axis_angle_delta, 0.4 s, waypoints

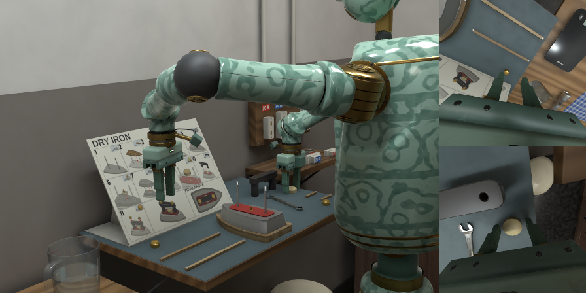R 417 -320 15, 0 1 -100, -18 -98 -1, 54. L 496 282 152, 0 0 -100, -7 100 0, 36. Base. Camera -249 1285 525, 49 -84 -21, -87 -50 -3

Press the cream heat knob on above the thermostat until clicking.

right position: 0.0 0.0 0.0; gripper: 2.7
left position: 0.0 0.0 0.0
base: 0.0 0.0 0.0
